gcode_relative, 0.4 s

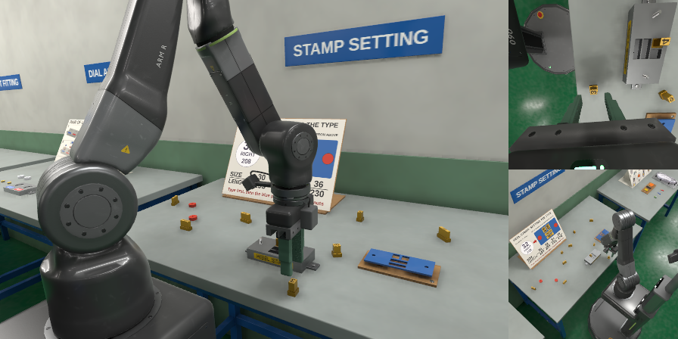R 324 -185 68, 0 0 -100, 100 7 0, 42. Base. Camera -179 -455 392, 80 55 -24, 55 -83 -5

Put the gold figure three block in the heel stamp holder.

G91 G1 X-0.3 Y0.4 Z-15.3
